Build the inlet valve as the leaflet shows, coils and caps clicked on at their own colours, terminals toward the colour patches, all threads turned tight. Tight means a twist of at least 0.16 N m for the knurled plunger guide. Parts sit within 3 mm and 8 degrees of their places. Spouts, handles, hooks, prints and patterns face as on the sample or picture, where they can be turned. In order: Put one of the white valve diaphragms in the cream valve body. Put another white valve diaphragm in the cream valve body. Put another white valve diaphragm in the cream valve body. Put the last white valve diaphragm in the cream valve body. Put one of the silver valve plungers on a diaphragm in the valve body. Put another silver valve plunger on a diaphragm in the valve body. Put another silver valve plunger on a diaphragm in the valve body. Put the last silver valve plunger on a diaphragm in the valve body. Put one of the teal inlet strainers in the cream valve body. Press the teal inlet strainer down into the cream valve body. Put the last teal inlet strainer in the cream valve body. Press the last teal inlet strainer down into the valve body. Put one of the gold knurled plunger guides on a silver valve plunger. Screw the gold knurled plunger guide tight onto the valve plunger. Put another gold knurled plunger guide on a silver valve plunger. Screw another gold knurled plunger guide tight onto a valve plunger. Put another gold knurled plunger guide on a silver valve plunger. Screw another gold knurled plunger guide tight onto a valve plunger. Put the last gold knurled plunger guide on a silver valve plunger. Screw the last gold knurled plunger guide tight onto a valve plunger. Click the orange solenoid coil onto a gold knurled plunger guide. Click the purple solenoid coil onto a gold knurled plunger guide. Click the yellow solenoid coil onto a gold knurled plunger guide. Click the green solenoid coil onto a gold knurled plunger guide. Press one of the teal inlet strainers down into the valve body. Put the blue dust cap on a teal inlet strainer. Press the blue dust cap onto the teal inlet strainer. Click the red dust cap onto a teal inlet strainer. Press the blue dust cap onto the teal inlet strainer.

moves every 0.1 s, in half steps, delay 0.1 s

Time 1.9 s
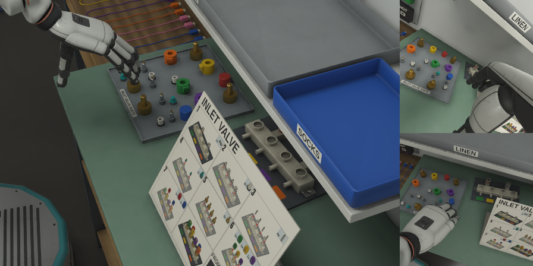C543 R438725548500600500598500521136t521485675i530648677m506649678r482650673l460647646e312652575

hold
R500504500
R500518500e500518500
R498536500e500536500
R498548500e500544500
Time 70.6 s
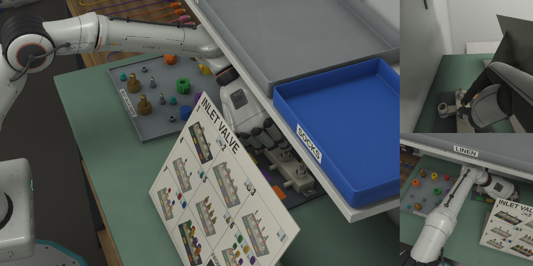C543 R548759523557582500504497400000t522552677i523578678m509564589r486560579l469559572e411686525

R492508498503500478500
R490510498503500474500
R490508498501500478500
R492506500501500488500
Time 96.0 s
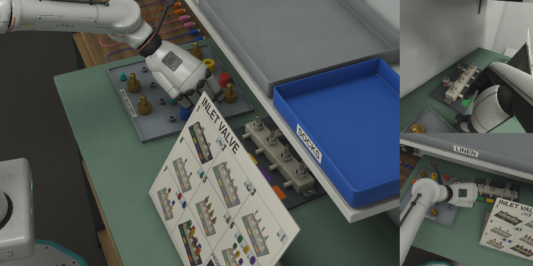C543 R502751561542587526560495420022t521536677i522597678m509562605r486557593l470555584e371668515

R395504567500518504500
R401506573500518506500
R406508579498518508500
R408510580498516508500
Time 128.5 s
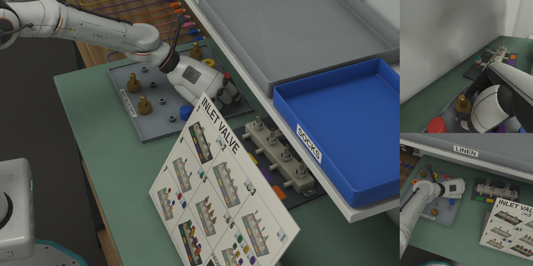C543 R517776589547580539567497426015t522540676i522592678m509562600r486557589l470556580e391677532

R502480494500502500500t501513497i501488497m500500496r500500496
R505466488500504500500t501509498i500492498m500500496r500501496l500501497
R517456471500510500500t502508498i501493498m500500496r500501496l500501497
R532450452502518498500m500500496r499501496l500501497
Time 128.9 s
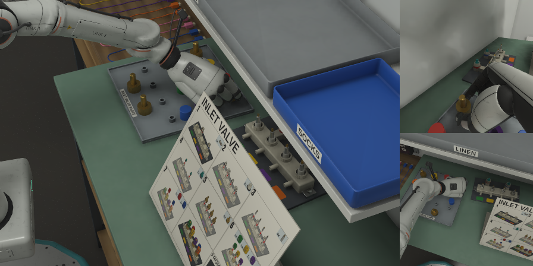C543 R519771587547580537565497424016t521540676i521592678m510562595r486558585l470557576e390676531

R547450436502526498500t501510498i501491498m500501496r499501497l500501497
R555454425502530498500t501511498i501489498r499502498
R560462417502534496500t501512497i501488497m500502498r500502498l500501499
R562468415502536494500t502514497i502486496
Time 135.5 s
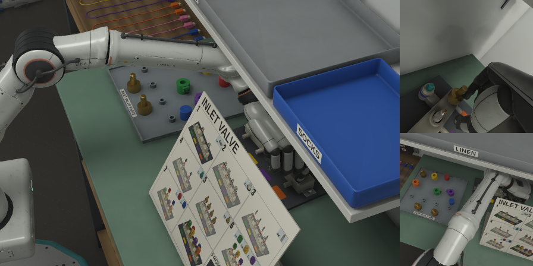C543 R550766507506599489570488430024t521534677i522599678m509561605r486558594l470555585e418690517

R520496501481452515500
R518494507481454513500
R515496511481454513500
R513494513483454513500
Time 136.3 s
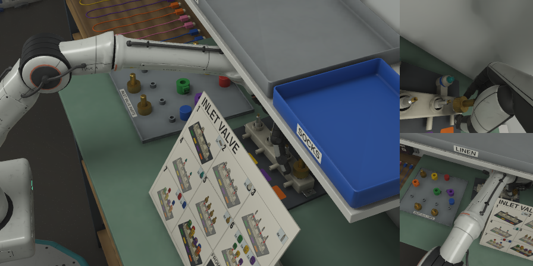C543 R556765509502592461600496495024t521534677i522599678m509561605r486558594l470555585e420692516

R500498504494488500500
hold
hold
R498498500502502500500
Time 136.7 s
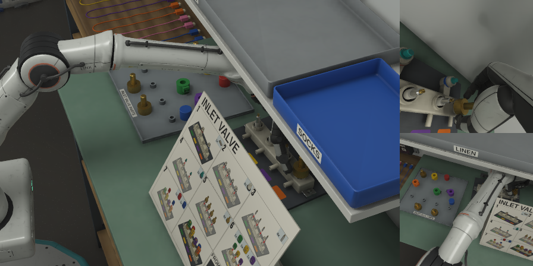C543 R557765510505590457600498506024t521534677i522599678m509561605r486558594l470555585e420692517

hold
hold
Rt500503500i500496500
Rt500505500i500494500
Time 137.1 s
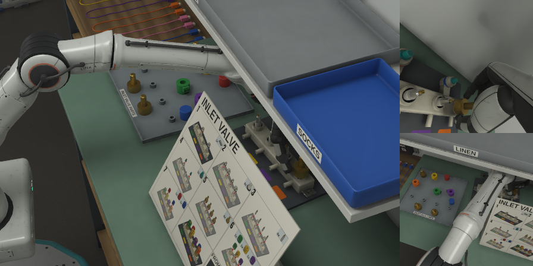C543 R557765510504590457600498505024t521534677i522599678m509561605r486558594l470555585e420692516

R500498498500498500500t500505500i500493500
Rt500504500i500493500
R498498498500498500500t500499500i500493500
Rt500504499i500495498r500500499
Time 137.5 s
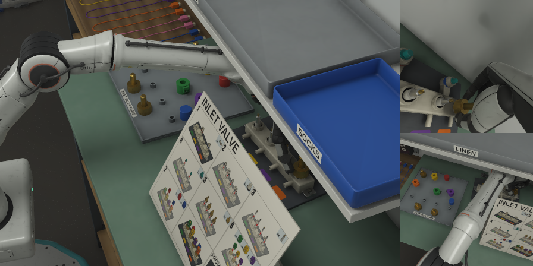C543 R557765510505590457600498506017t522538677i522592679m509561605r486558594l470555585e420692516

R500500498500514500500t500511497i501489496m500500497r500500496l500500497
R500500498500530500500t501518495i503482494m500500495l501500496
R502498500500544500500t502519495i503481494r500500496l501501496
R504498500498552500500m500500495r500500496l501501496
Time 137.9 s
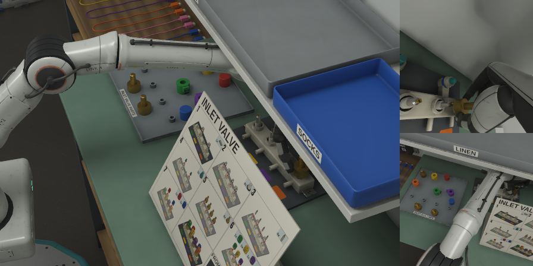C543 R557765510498591458600498491015t521540676i522591678m509562601r486557590l470556581e422694518

R504498498498552500500m500500496r500500496
R504498498498544500500m500500496r499501496l500501497
R502498500498532500500m500500496r499501496l500501497
Rm500500496r500501496l500501497
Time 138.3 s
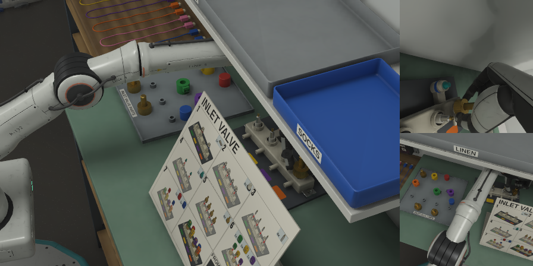C543 R558765509484591461590497457015t521539676i522590678m509562596r486558585l470557577e433710523

R498498500498504502500m500500496r500501496l500501497
Rm500501496l500501497
Rr499502498l500501498
Rm500502498r499502498
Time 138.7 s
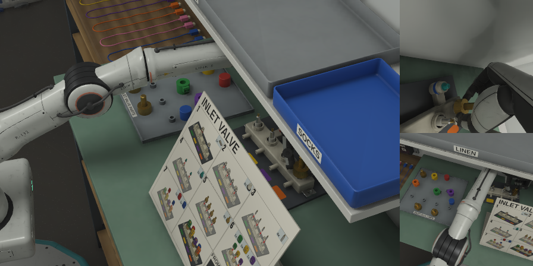C543 R558765510482590461588498453016t521539676i522590678m510563590r486559581l469559573e437717525

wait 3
R496496502
hold
hold
Rt502516496i502484495
Rt501507499i501493499
R496496502500488500500t500499500i500501500
R496496502500476500500t500499500
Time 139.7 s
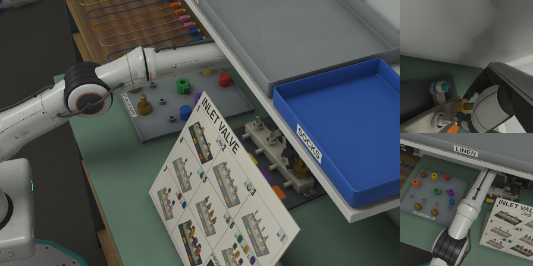C543 R557765510481590461588498453017t521539676i521591678m510564589r485560580l469559572e437717525

R494498500500464498500t500498500i500501500
R494498500502452498500t500498500i500501500
R490498500504448498500t500496500i500505500m500500501r500500501l500500501
R492498498502454498500t500496500i500506500m500501505r501497504l500500504
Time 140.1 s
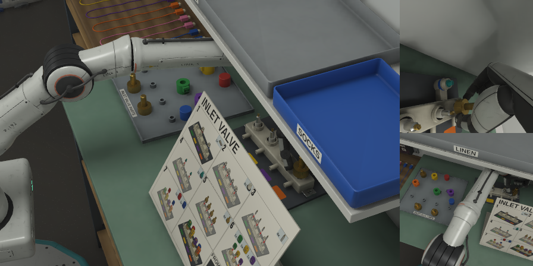C543 R557765510492590457598498478020t521537676i521593678m510564589r485560580l469559572e427701521

R494498498502464498500t500498500i500504500m500497511r500498508l500499505
R496498496502480498500m499497511r500499506l501497507
Rm499499508r500499503l501498504
R498498498502498500500m500500503r500500503
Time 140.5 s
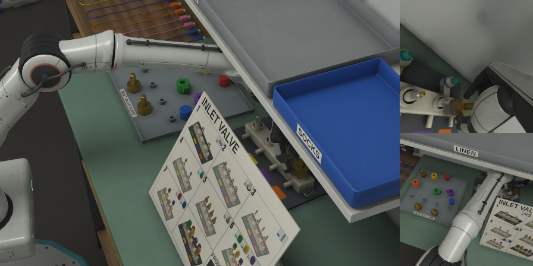C543 R557765510504590456600497504025t521534676i521599678m509561600r486558587l469557578e420692517

Rm500500503r500500503l501500502
Rm500500503r500500503
Rt501502500i500496499r500500504l501499504
Rt501504500i500494499
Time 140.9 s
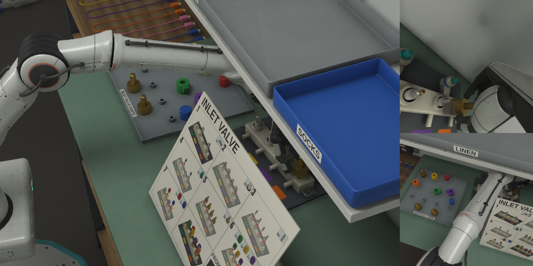C543 R557765510505590457600497505025t521534676i522599678m509561604r486557590l470556582e420692517

Rt501504500i500495500r500500502
Rt500504500
Rt500499500i500496500
Rt500502499i500497499
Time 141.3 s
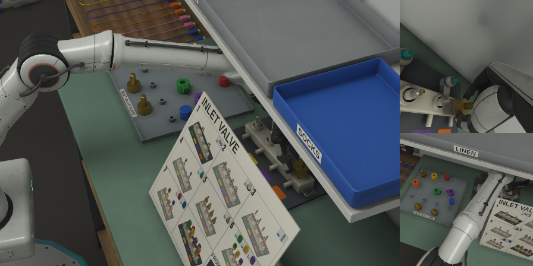C543 R557765510505590457600497505020t521537676i522594678m509561605r486557594l470556585e420692517

Rt501510498i501490498m500500497r500500497l500500497
Rt501517496i502484495m500500495r500500496l501500496
Rt501518496i502483495r500500496l501501496
Rt501518496i502483495m500500495r500500496l501501496
R498498500500498500500m500500496r500500496l501501496
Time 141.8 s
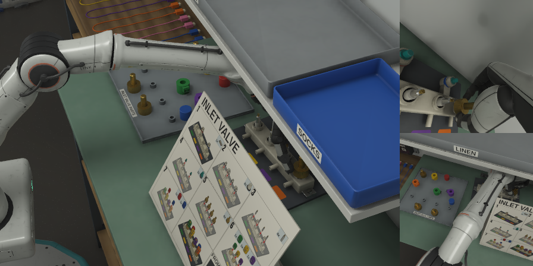C543 R557765510505590457600497505017t521539676i522592678m509562600r486557589l470556580e420692516

R498498500500496500500m500500496r500501496
R498498498500500500500m500500496r500501496l500501497
R500498498500514500500m500500496r500501496l500501497
R502498500500530500500m500500496r499501496l500501497
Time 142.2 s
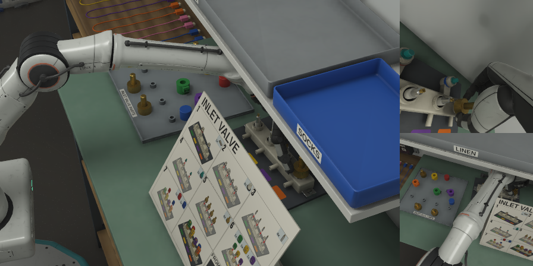C543 R557765510504590457600498505016t521539676i522592678m509562594r486558584l470558576e419692516

R504498500500544500500m500501496l500501497
R506498498500552500500r499502498
R506498498498552500500t503518495m500502498l500501499
R504498498498544500500
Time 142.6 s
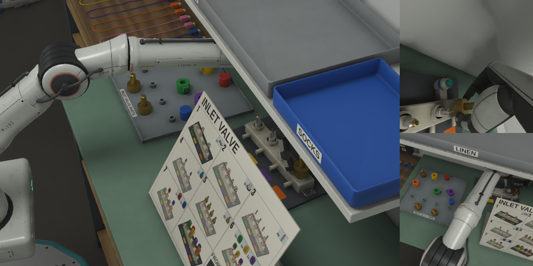C543 R557765510490591459596498471017t521539676i522592677m509563590r486560580l469559573e427701521

R502498498498532500500r500502499
R498498498498516500500
R498498500
hold
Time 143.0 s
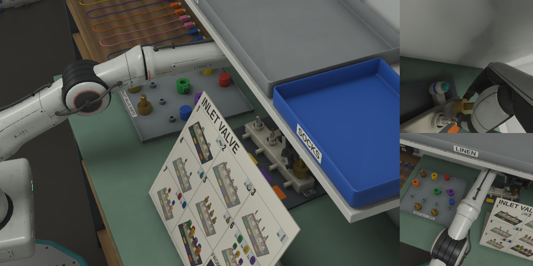C543 R557765510482591462588497453018t521539676i521592677m510564589r486561580l469559572e436716524

hold
Rt501511498i501490498
Rt500502500i500498500
R498498500500488500500t500499500i500501500
R496498500500476500500t500499500i500501500
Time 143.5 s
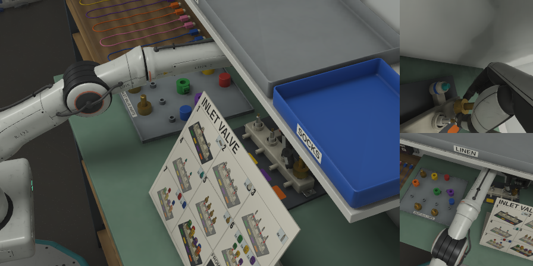C543 R557765510482590461588497453019t521538676i521593678m510564589r486561580l469559572e437717525

R494498498500464500500t500498500i500502500
R492498498500452500500t500498500i500502500
R490498500502448498500
R492496500504454498500i500502500m500498507r500497504l501497504
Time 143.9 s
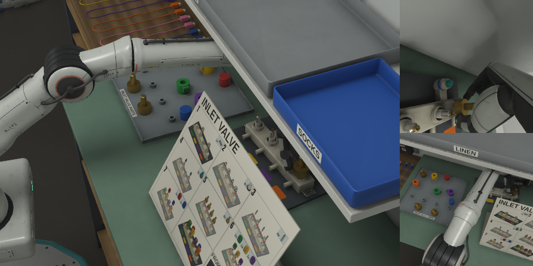C543 R557765510491590457597498478023t521536676i521595678m510564589r486561580l469559572e428701521

R494498498504464498500i500502500m500497510r500498504l501496505
R496498496502478498500i500502500m500497507r500498509l501498508
Rm499500508r500499506l501499506
Rt501499500m499501507r500500503l501499504
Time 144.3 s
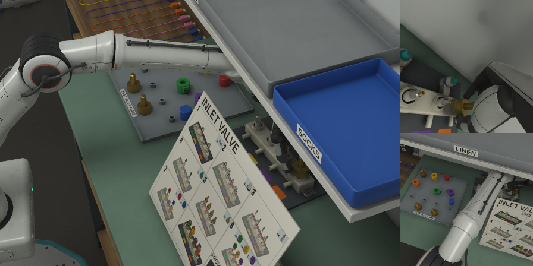C543 R557765510504590456600498504023t521535676i521598678m510561598r486559585l469556578e420692517

Rr500500503l500500503
Rm500501503
Rr500500503l500500502
Rt500505500i500495500r500499503
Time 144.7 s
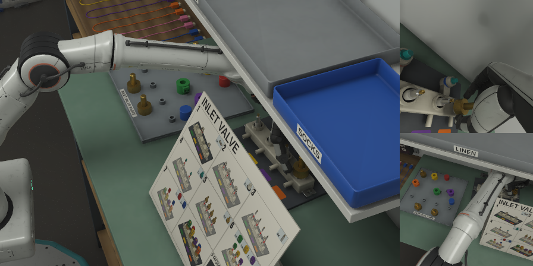C543 R557765510504590457600498505025t521534676i521599678m509562605r486558592l469555584e420692517

Rl501500501
Ri500495500
Rt500499500i500495500
Ri500495500
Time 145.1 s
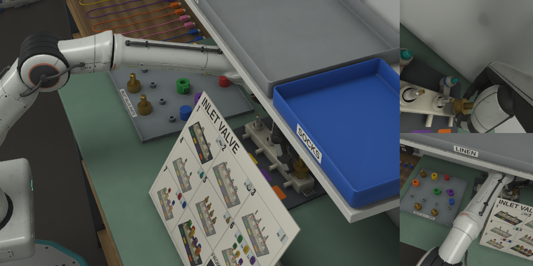C543 R557765510504590457600498505018t522538677i522594678m509562605r486557594l470555585e420692517

R498500500t500501500i500499500
Rt501508499i501493498m500500498r500500498l500500499
Rt501514497i502486496m500499495r500500496l501500496
Rt501515496i502484495r500500496
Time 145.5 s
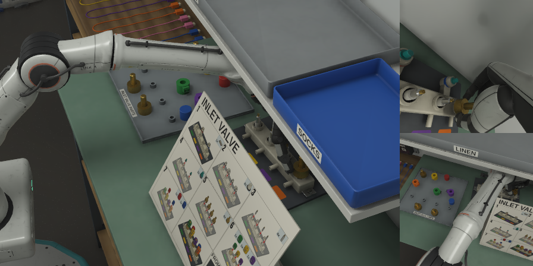C543 R557765510504590457600498505017t522539677i522592678m509562604r486557593l470555584e420692517

Rt501516496i502483495m500500495r500500496l501501496
Rt501516496m500500495r500500496l501501496
R498496500500498500500m500500496r500500496
R498496500500496500500t501517496i503483495m500500496r500501496l500501497
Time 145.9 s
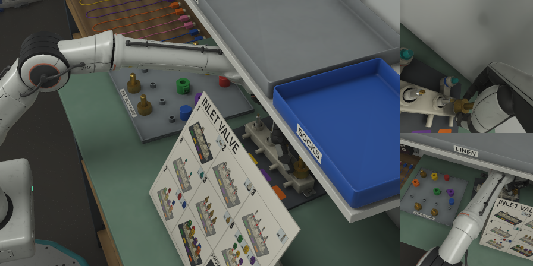C543 R557765510504590457600498505015t521540676i521591678m509562597r486557587l470556578e420692517

Ri503482495m500500496r500501496l500501497
R498498500502506500500m500500496r499501496l500501497
R500498500500522500500t501518496m500501496r499501497l500501497
R502498500500538500500t502518495r499501497
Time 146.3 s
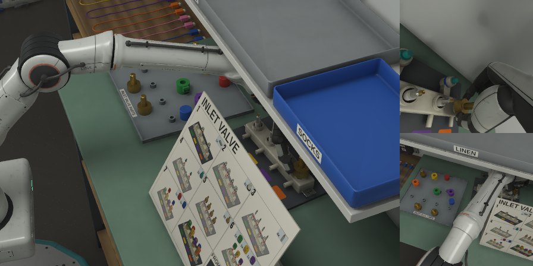C543 R557765510503591458600498502015t521540676i522591678m509562592r486558582l470558574e420692516

R504498500500548500500m500502498r500502498l500501498
R504498498498554500500
R504496498498548500500
R502498498498540500500r499502499
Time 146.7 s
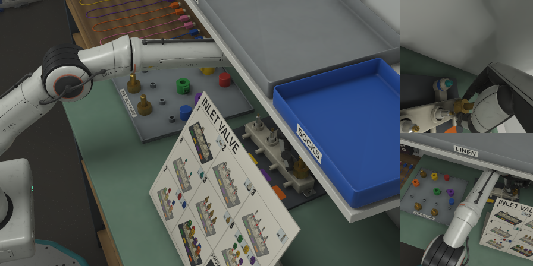C543 R557765510488591460594497467016t520540676i522591678m509564589r486560580l469559572e429703521

R500498498498524502500
R498498500
hold
R496498500498500500500
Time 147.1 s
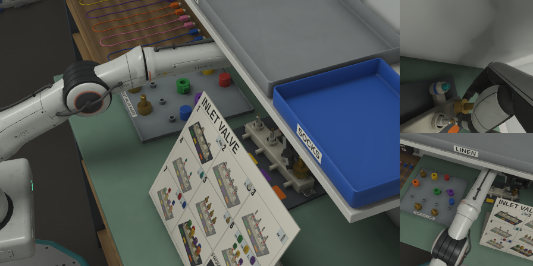C543 R558765510482591462588498453016t520539676i522590678m509564589r485561579l469559572e437716524

Rt504519495
hold
Rt504516496i502485496
Rt501507499i501494499
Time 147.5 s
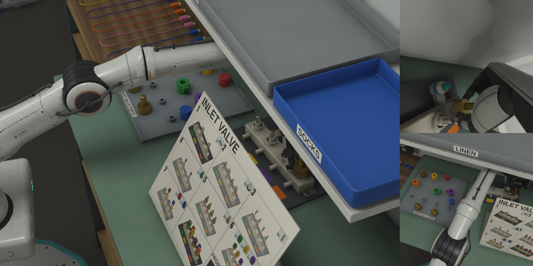C543 R558765510482590461588497453016t521539676i522590678m509564589r485561579l469559572e436716525

Rt499500500i500501500
R496498500498490502500t499499500
R496498500494474502500t500498500i500501500
R494498502492460502500t500498500i500501500
